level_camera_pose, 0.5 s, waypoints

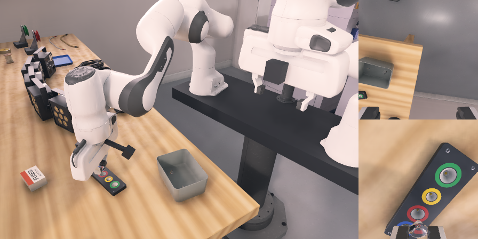R -228 509 551, 0 100 0, -21 0 -98, 19. L 205 242 469, 0 100 0, 67 0 -74, 80. Camera 553, 0 54 84, 100 0 0
R443627388500600500479500402019 L551561367500600500567500426080

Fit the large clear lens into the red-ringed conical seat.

R443632388500600500479500402016
